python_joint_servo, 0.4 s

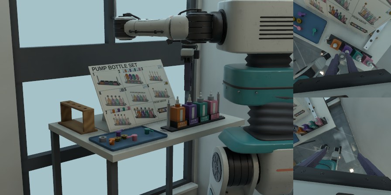R joints 150 47 -111 115 -45 97 -117, 315 -199 420, 0 0 -100, 0 -100 0, 128. L joints 88 51 -88 120 -90 91 139, 382 195 177, -1 1 -100, 93 -36 -1, 29. Torso joints 393. Base. Camera -1168 563 465, 97 -12 -21, -12 -99 0
right.servo_j([2.613, 0.824, -1.934, 2.007, -0.780, 1.699, -2.037])
right.gripper.move(0.128)
left.servo_j([1.541, 0.882, -1.539, 2.102, -1.577, 1.597, 2.422])
left.gripper.move(0.029)
torso.move(0.393)
base.move(0.000, 0.000, 0.000)

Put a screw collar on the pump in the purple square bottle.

right.servo_j([2.613, 0.825, -1.933, 2.006, -0.779, 1.699, -2.038])
left.servo_j([1.520, 0.751, -1.540, 1.997, -1.605, 1.584, 2.822])
left.gripper.move(0.000)
